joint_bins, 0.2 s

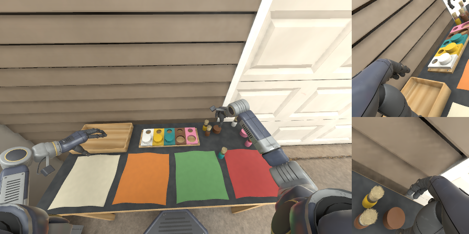R joints 48 53 -64 79 32 -69 26, 613 -298 116, 0 0 -100, 99 -13 0, 70, tips 15 4 124, 24 89 126, 6 89 126, -10 41 66, -21 39 59. L joints 96 43 -66 88 96 -77 -66, 441 386 153, 32 -27 -91, -69 58 -42, 96, tips 15 12 123, 21 -106 124, 4 -106 125, -13 -107 122, -28 -104 102. Torso joints 610. Base. Camera 114 -3 673, 70 -3 -72, -4 -100 0

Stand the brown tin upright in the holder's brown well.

129 116 125 114 121 147 121 184 128 128 128 128 128 128 128 128 128 128 128 128 128 128 128 128 128 128 128 128 128 128 255 128 128 128 128 128 128 128 128 128 128 128 128 128 128 128 128 128 128 128
